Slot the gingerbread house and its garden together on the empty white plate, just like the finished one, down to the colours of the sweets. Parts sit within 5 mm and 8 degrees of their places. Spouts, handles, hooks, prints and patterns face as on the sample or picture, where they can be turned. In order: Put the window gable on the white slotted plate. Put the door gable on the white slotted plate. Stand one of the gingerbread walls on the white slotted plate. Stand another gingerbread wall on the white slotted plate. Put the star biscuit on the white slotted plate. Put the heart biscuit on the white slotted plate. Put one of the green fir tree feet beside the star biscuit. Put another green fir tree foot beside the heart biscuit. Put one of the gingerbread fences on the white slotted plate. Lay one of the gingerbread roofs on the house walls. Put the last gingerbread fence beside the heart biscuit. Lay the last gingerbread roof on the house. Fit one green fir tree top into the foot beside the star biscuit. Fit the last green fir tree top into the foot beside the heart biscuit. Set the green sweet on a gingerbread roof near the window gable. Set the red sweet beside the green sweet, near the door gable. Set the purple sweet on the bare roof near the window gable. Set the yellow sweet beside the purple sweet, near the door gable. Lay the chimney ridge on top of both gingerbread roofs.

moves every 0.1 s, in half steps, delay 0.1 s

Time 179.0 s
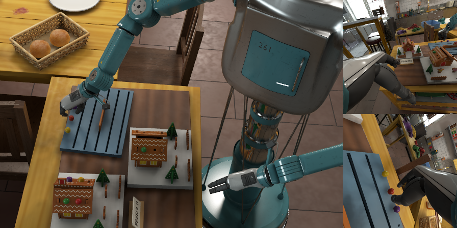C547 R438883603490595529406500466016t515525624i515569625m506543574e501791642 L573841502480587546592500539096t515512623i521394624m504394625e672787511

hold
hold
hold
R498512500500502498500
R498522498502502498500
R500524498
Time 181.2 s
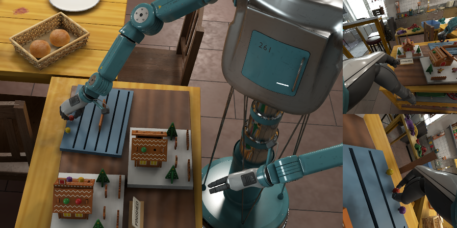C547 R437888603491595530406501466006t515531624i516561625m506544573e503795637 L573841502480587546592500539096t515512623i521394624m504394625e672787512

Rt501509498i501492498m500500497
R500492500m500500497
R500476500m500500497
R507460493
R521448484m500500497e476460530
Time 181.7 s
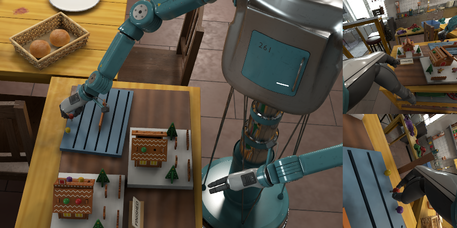C547 R438885603490595530406501466005t515532624i516561625m506544568e502793639 L573841502480587546592500539096t515512623i521394624m504394625e672787511

R538442471504496498500
R555444457510490495500
R568450446514486495500m500500497
R571454440519482492500
R573460440523478492500
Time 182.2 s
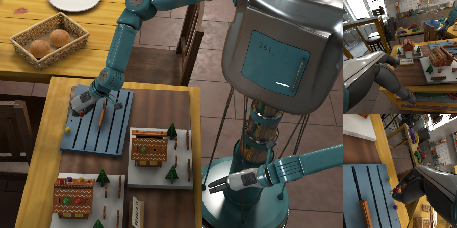C547 R451871592490593536409506459005t515532624i516561625m506544564e498784644 L573841502480587546592500539096t515512623i521394624m504394625e672787511

R575464437523476492500
R577466439523476490500
R577468437523476490500e503504446
R577472437523476492500e507502439
R579476437523476492500e510506433
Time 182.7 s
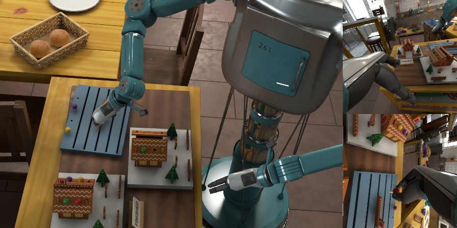C547 R471861576487584553421524443005t515532624i516561625m506544563e498785634 L573841502480587546592500539096t515512623i521394624m504394625e672787511

R581478439523476492500
R583482439523476492500
R583488439523476492500
R583494439525476492500
R585502439523478492500
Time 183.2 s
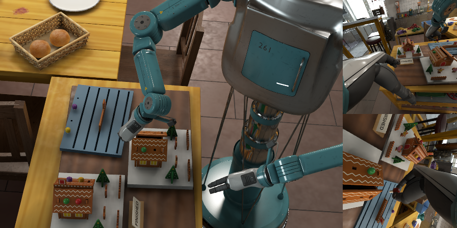C547 R493855560479572566438543434005t515532624i516561625m506544563e503787615 L573841502480587546592500539096t515512623i521394624m504394625e672787511

R587512442519480492500
R582522451516484495500e556512431
R571530464510490497500e552512445
R552534479504496498500
R530532497
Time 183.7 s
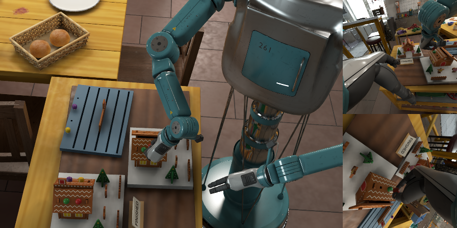C547 R514860548472563573450555433005t515532624i516561625m506544563e517791595 L573841502480587546592500539096t515512623i521394624m504394625e672787511

R513522507
hold
hold
hold
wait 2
R500506504496498500500
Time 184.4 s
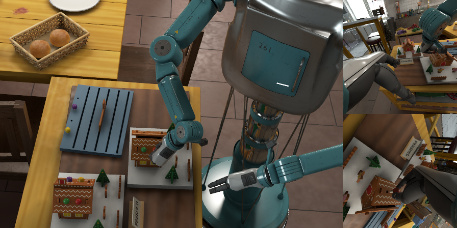C547 R517864548473563573450556433005t515532624i516561625m506544563e520794594 L573841502480587546592500539096t515512623i521394624m504394625e672787511

R501510508494498501500
R501510510
R501510508
R501510506
R499508506
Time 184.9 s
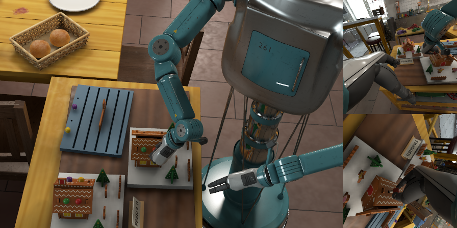C547 R517866550472565571451554431005t515532624i516561625m506544563e519795597 L573841502480587546592500539096t515512623i521394624m504394625e672787511

hold
R500502502
hold
hold
hold
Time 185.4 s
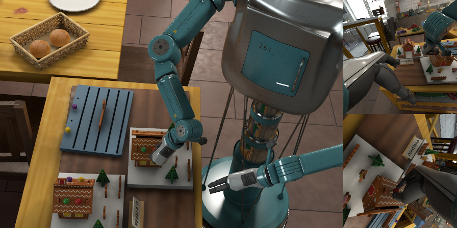C547 R517867551472565571451554431005t515532624i516561625m506544563e519795597 L573841502480587546592500539096t515512623i521394624m504394625e672787511

R501506506
R501512510498500502500
R501516512
R499514512
R499508508
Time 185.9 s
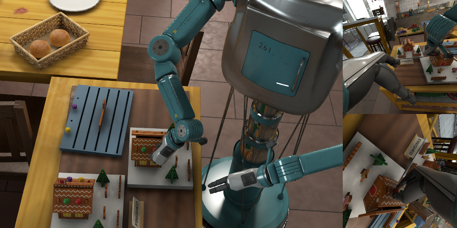C547 R517870553471565570450553431005t515532624i516561625m506544563e519796598 L573841502480587546592500539096t515512623i521394624m504394625e672787511

hold
R500502502
hold
hold
Rt501504499i501495499
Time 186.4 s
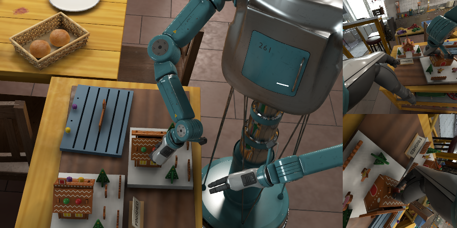C547 R517870553471565570450553431005t515532624i516561626m506544563e519797599 L573841502480587546592500539096t515512623i521394624m504394625e672787511

Rt501500500i500499500
Rt500499500i500501500
Rt500498500i500501500
Rt500497500i500502499
Rt500496500i500502499
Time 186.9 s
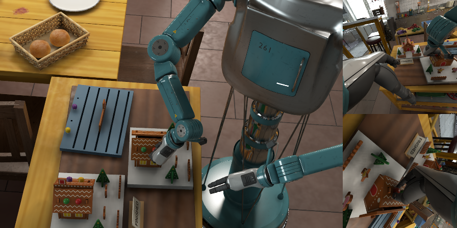C547 R517870553471565570450553431007t515531624i516563626m506544563e519797599 L573841502480587546592500539096t515512623i521394624m504394625e672787511

Rt500493501i499506500m500500503
Rt501491501i500505500m500499504
Rt501491501i500503500m500498505
Rt501492501m500500506
R502494496m500501506
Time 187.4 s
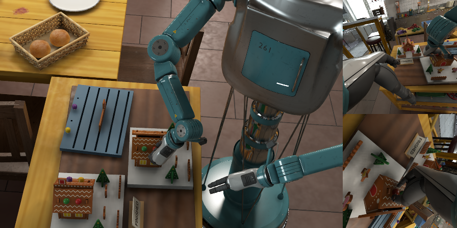C547 R517870553471565570450553431016t514525624i516569625m506542568e519797599 L573841502480587546592500539096t515512623i521394624m504394625e672787511

R501482486m500500503
R494468478t501500500m500500502
R482458481t500504500m500500502
R464458501
R440464525498502500500t500503500
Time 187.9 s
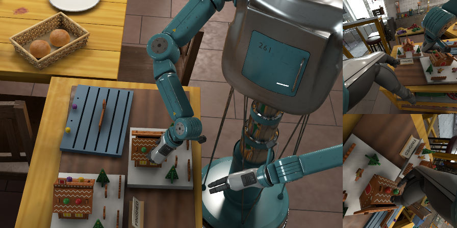C547 R514863550471565570450553431018t515523625i516569625m507543574e518794597 L573841502480587546592500539096t515512623i521394624m504394625e672787511

R422478549494508503500
R415492563486514503500e442478577
R416504571482520506500
R418512573479524508500
R422518573477526508500
